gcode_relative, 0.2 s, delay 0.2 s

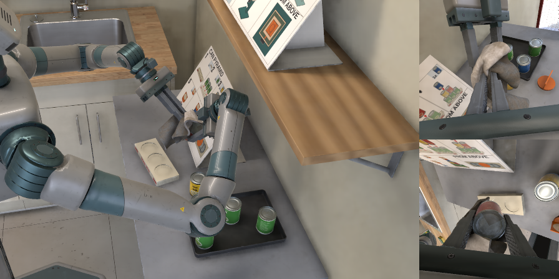R 597 -36 226, -16 61 -78, -42 -76 -50, 57. L 578 -5 264, 41 -66 -63, -90 -42 -14, 9. Base. Camera 6 -1086 1225, 40 64 -65, 87 -49 6

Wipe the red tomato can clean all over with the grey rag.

T1 G91 G1 X0.8 Y-1.6 Z-0.5 A0.0 B0.0 C0.0 S47.2
T2 G91 G1 X0.8 Y-1.6 Z-0.4 A0.0 B0.0 C0.0 S6.0
